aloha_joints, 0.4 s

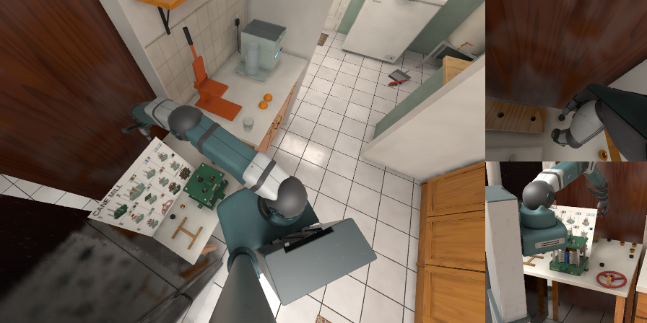R joints -36 69 52 33 25, 641 450 195, -26 12 -96, 94 26 -22, 19, tips 16 22 124, 16 69 124, 7 44 73. Torso joints 858. Base. Camera -2 151 929, 41 -15 -90, -35 -94 0
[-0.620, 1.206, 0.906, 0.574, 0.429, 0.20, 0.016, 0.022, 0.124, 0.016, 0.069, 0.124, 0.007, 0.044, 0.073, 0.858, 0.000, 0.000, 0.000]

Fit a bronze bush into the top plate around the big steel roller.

[-0.507, 1.320, 0.927, 0.276, 0.582, 0.29, 0.015, 0.017, 0.124, 0.015, 0.076, 0.125, 0.006, 0.044, 0.074, 0.858, 0.000, 0.000, 0.000]
